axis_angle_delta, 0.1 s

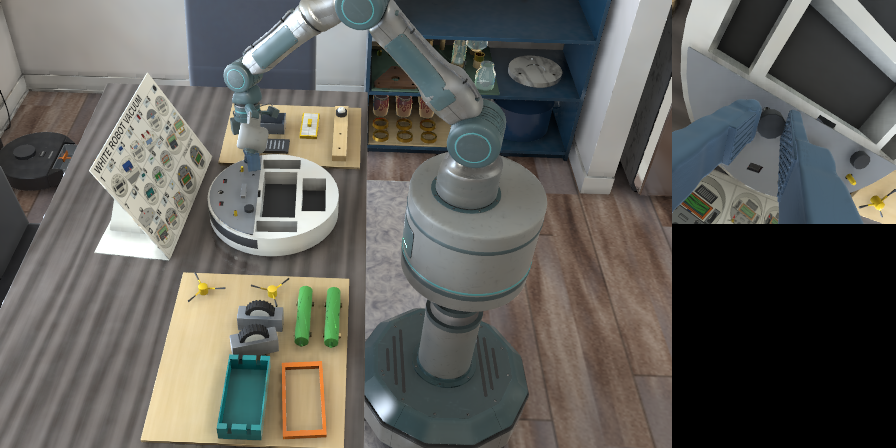R 556 -104 867, -6 19 -98, -30 93 20, 22. Base. Camera 338 1475 2103, 0 -74 -67, -100 -2 2

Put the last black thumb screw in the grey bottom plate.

position: 0.0 0.1 -1.0; gripper: 1.2
base: 0.0 0.0 0.0
